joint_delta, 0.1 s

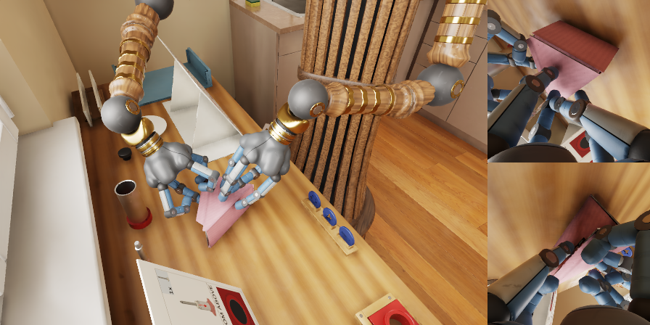R joints 53 56 -97 75 92 -66 -80, 682 -193 54, -7 55 -83, -11 82 56, 17, tips 0 -2 180, 35 0 132, 0 35 132, -34 0 132. L joints 30 16 -69 101 19 -69 17, 644 -113 86, 40 -44 -80, -79 28 -55, 0, tips 0 -27 161, 31 -5 189, -1 -35 190, -32 -3 189. Torso joints 549. Base. Camera 1064 135 646, -64 -34 -69, -44 90 -4

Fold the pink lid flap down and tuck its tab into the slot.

R501508493508508505506498t500502499i500500500m500500500r500500500 L494504499495495498505500t500499499i502508501m500501500r500500501 B500500500
